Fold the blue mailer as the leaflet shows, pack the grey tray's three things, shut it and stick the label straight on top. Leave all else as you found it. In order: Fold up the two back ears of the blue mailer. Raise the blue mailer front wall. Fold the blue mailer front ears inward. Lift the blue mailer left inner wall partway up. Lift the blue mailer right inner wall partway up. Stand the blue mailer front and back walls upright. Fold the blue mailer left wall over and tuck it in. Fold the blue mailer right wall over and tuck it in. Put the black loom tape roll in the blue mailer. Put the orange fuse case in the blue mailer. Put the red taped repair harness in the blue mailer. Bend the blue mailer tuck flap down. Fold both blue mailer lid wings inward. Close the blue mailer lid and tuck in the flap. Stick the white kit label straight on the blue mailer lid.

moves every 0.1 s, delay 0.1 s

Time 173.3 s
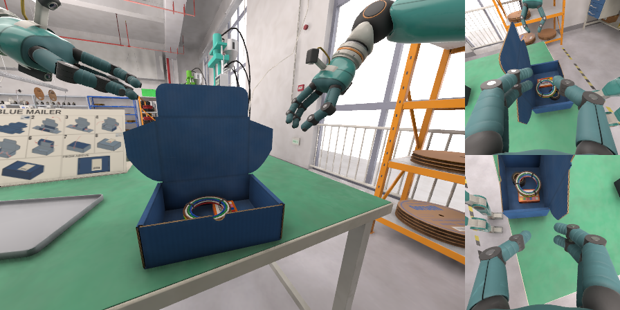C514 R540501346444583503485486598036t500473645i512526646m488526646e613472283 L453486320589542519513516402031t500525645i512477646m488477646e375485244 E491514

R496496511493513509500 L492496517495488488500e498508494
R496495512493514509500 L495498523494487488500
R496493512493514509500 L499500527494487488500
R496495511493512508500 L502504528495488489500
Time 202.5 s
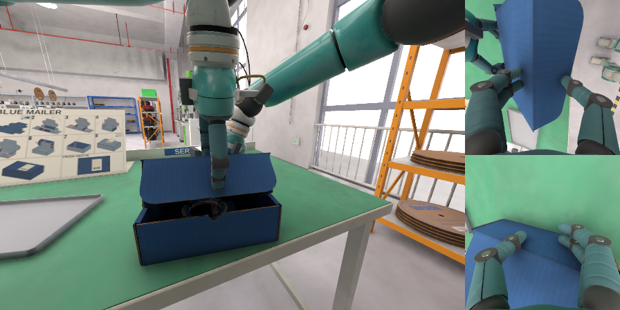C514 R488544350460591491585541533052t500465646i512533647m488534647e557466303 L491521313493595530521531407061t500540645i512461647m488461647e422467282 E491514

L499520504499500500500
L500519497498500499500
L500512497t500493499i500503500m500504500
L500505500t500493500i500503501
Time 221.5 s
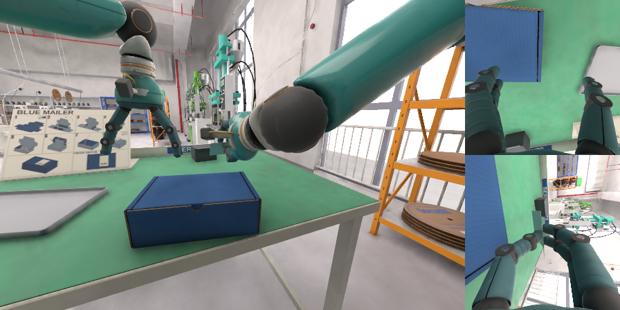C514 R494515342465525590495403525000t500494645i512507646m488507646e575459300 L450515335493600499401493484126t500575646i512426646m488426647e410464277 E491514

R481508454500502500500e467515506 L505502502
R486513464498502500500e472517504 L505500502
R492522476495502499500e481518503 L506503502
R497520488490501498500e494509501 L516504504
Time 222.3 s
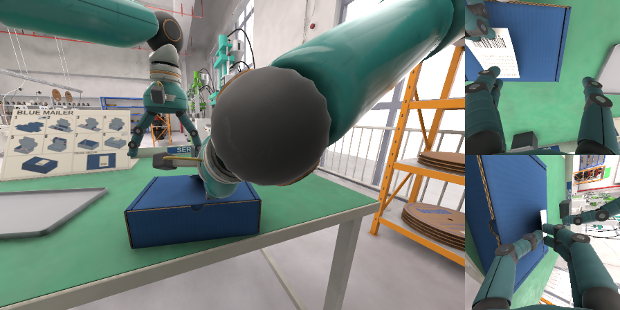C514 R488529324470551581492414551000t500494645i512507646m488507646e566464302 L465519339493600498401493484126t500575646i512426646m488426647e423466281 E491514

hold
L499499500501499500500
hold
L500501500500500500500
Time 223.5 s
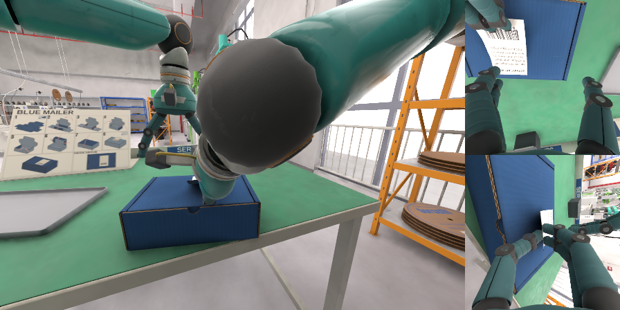C514 R487529321472553580493416554000t500494645i512507646m488507646e564465302 L466519339493600499402493484126t500575646i512426646m488426647e424466282 E491514

hold
L487507497500501500500
L474515494500502500500
L469518494
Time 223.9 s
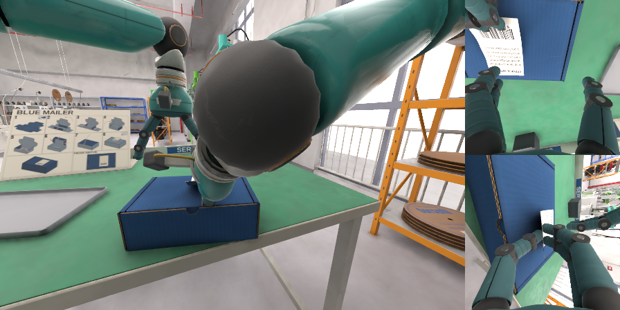C514 R487529321472553580493416554000t500494645i512507646m488507646e564465302 L461522338493600499401493485126t500575646i512426646m488426647e419468280 E491514

L471517494500502500500
L476518495
L482518496500501500500
L490517498500501500500
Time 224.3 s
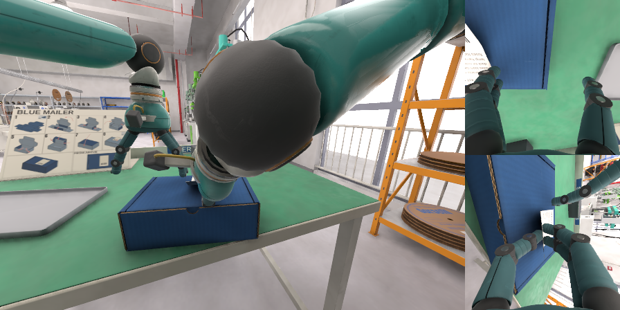C514 R487529321472553580493416554000t500494645i512507646m488507646e564465302 L451529336493600499401493487126t500575646i512426646m488426647e411471277 E491514

L496515499
R500498499 L501508500
R499497497500501500500 L501506500
R498498495500502500500 Li500500501
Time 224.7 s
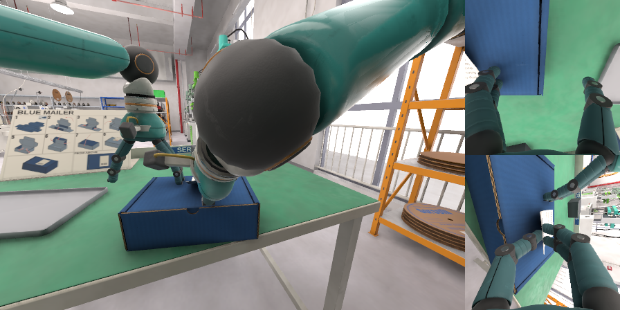C514 R486529321472553580493416554000t500494645i512507646m488507646e564465302 L449533336494600500401494488126t500575646i512426646m488425647e408474276 E491514

R498499495 Lm500501500
R499502496500501500500
R500504498
hold
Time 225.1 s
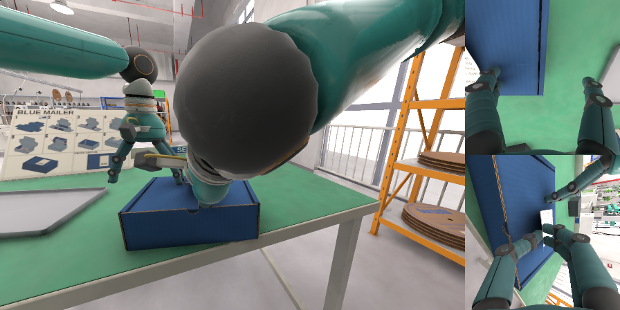C514 R486529319474553580494416554000t500493645i512507646m488507646e561466303 L449533336495600500401495488126t500575646i512426647m488426646e408474276 E491514

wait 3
Lm500502501
hold
hold
L503494500
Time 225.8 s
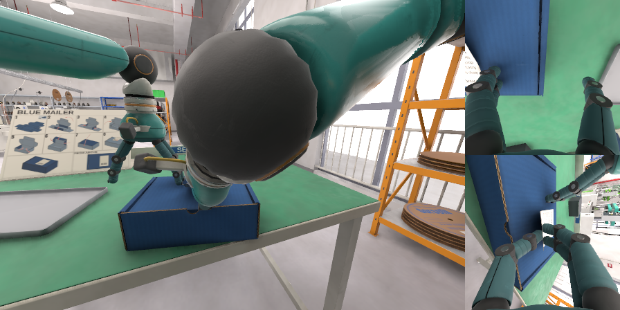C514 R486529319474553580494416554000t500493645i512507646m488507646e561466303 L449533336495600500401495488126t500575646i512426647m488426646e408474276 E491514

L507486500e508489504
R500499501 L520487503e518489508
L531494505m500499500
L532502505
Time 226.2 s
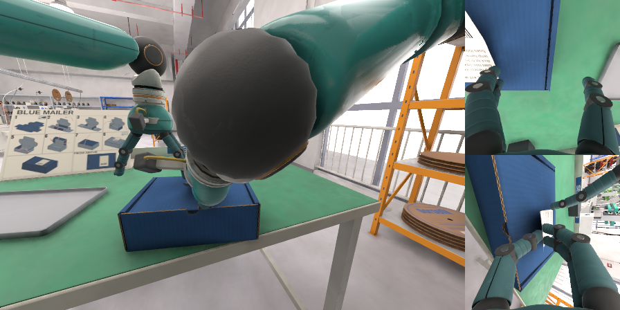C514 R486529319474553580494416554000t500493645i512507646m488507646e561466302 L457529337493600499401493488126t500575646i512426647m488427647e415472279 E491514

L525504505
L513508503
L504511501
L500512499
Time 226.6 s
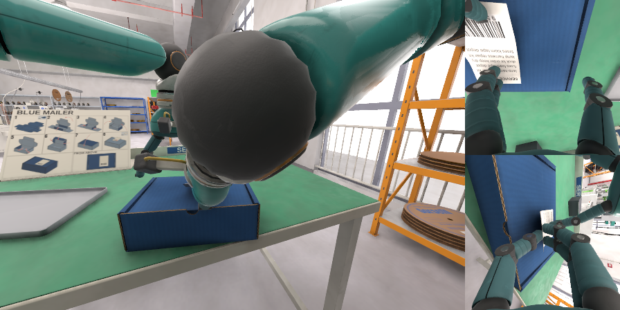C514 R486529319474553580494416554000t500493645i512507646m488507646e561466302 L464531338493600499401493488126t500575646i512426647m488426647e421473281 E491514

L500511499
L500510499
Lm500501500
Li500501500
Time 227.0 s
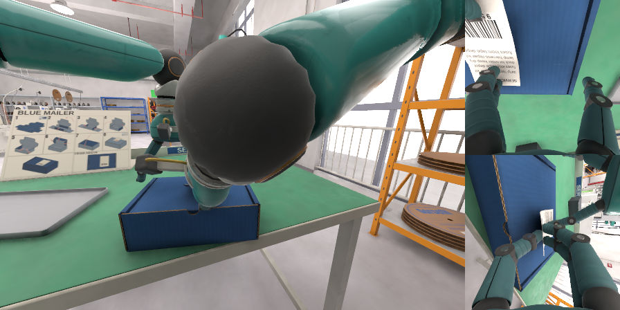C514 R486530319474553580494416554000t500493645i512507646m488507646e562466303 L464533338495600500401496487126t500575646i512426647m488425646e420475281 E491514

hold
hold
Lm500501500
hold
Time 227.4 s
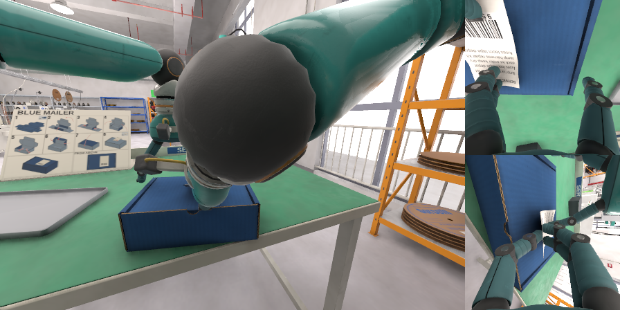C514 R486530319474553580494416554000t500493645i512507646m488507646e562466303 L464533338496600500401496488126t500575646i512426646m488425646e420475281 E491514

Lm500502501
hold
hold
hold
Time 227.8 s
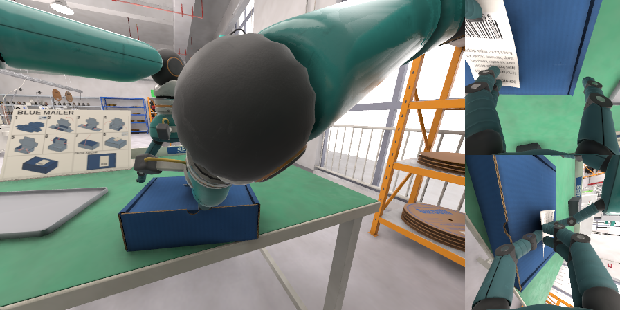C514 R486530319474553580494416554000t500493645i512507646m488507646e561466303 L464533338496600500401496488126t500575646i512426646m488425646e420475281 E491514

hold
Lm500503502
Rt500505498i500496498m500495497
Rt500502499i500499499m500498499
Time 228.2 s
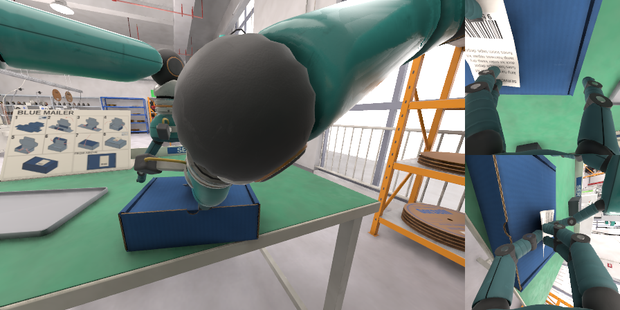C514 R486530319474553580494416554000t500493645i512507646m488507646e561466303 L464533338496600500401496488126t500575646i512426646m488425646e420475281 E491514

Rt500499500i500501500m500501500 Li500501501
Rt500498500i500502500m500502500 Lm500504501
Rt500496500i500503500m500504500
R500500501t500496500i500505500m500505500
